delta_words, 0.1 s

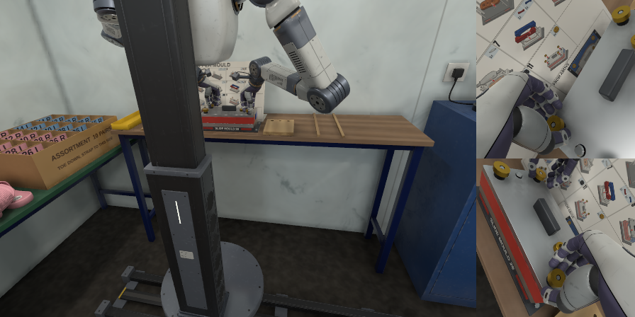R 29 314 1103, 0 100 0, -39 0 92, 30, tips 15 25 124, 21 69 125, 4 70 126, -12 71 122, -27 72 110. L -142 312 1234, 1 100 -1, -67 0 -74, 30, tips 16 -24 125, 21 -69 125, 4 -69 125, -12 -69 122, -28 -72 110. Base. Camera 1234, -2 45 89, 100 5 0

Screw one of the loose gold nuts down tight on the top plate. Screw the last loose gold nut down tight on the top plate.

R right 2 up 1 away 5 tipaway 0 close 1t500500500i500500501m500499500r500499500l500500500 L left 9 up 1 away 2 ccw 2 close 1t499500500i500500500m499499500r500500500l500500500 B500500500
